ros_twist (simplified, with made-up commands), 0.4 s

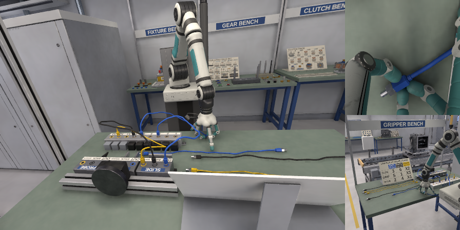R 423 148 0, 0 0 -100, -43 90 0, 14, tips 0 -16 131, 105 -34 136, 8 12 132, -8 11 131, -107 -35 134. Base. Camera 1152 87 473, -90 -14 -41, -10 99 -11

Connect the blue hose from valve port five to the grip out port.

twist: {linear: {x: 0.000, y: 0.000, z: 0.011}, angular: {x: 0.00, y: 0.00, z: 0.00}}
gripper: {position: 0.000}
thumb: {thumb_x: 0.000, thumb_y: 0.009, thumb_z: -0.007}
index: {index_x: -0.007, index_y: 0.003, index_z: 0.002}
middle: {middle_x: -0.003, middle_y: -0.007, middle_z: -0.006}
ring: {ring_x: 0.002, ring_y: -0.004, ring_z: -0.003}
little: {little_x: 0.006, little_y: 0.002, little_z: 0.005}
cmd_vel: {linear: {x: 0.000, y: 0.000}, angular: {z: 0.000}}
